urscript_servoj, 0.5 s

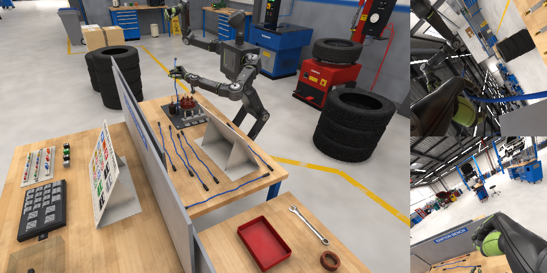R joints 98 55 -30 100 85 -85 89, 461 -231 1459, 34 84 -42, 93 -35 6, 0, tips 15 42 124, 23 51 125, 6 50 125, -10 41 61, -22 40 55. L joints 71 37 -79 101 -4 8 -3, 549 -54 1133, 83 -56 -3, 55 82 -15, 26, tips 14 -26 124, 23 -67 126, 6 -68 125, -10 -41 66, -21 -40 59. Torso joints 456. Base. Camera 1011 1430 1708, -36 -72 -59, -90 44 0
servoj([1.7081, 0.9558, -0.5196, 1.7462, 1.4769, -1.4893, 1.5453]) # right
rq_move(255) # right
set_thumb([0.015, 0.042, 0.124]) # right
set_index([0.023, 0.051, 0.125]) # right
set_middle([0.006, 0.050, 0.125]) # right
set_ring([-0.010, 0.041, 0.061]) # right
set_little([-0.022, 0.040, 0.055]) # right
servoj([1.2361, 0.6445, -1.3722, 1.7678, -0.0695, 0.1467, -0.0472]) # left
rq_move(186) # left
set_thumb([0.014, -0.026, 0.124]) # left
set_index([0.023, -0.067, 0.126]) # left
set_middle([0.006, -0.068, 0.125]) # left
set_ring([-0.010, -0.041, 0.066]) # left
set_little([-0.021, -0.040, 0.059]) # left
set_torso([0.456])
set_base([0.000, 0.000, 0.0000])

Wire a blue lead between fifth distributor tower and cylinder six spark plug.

servoj([1.7175, 0.9542, -0.5340, 1.7479, 1.4798, -1.5199, 1.5305]) # right
set_thumb([0.015, 0.039, 0.124]) # right
set_index([0.023, 0.054, 0.126]) # right
set_middle([0.006, 0.054, 0.125]) # right
set_ring([-0.010, 0.041, 0.062]) # right
set_little([-0.021, 0.039, 0.056]) # right
rq_move(185) # left
set_middle([0.006, -0.067, 0.125]) # left
set_base([0.000, 0.000, -0.0005])
